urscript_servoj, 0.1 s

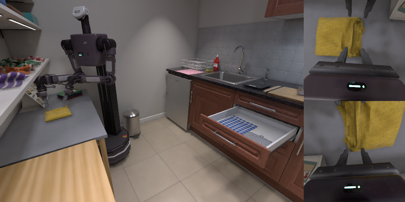R joints -4 -10 12 106 -14 -96 -143, 438 -219 857, 9 11 -99, 57 81 14, 41. L joints 2 -1 -75 94 57 -61 -22, 336 -142 857, 50 -21 -84, -58 -80 -14, 41. Torso joints 821. Base. Camera 1209 1013 1356, -87 -31 -39, -33 94 -2
servoj([-0.0757, -0.1744, 0.2040, 1.8425, -0.2529, -1.6708, -2.4952]) # right
rq_move(161) # right
servoj([0.0301, -0.0178, -1.3031, 1.6370, 1.0012, -1.0725, -0.3803]) # left
rq_move(161) # left
set_torso([0.821])
set_base([0.000, 0.000, 0.0000])

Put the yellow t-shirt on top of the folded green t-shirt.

servoj([-0.0705, -0.1685, 0.1916, 1.8356, -0.2496, -1.6740, -2.4842]) # right
servoj([0.0286, -0.0121, -1.2954, 1.6437, 0.9936, -1.0733, -0.3801]) # left
set_base([0.000, 0.000, -0.0002])
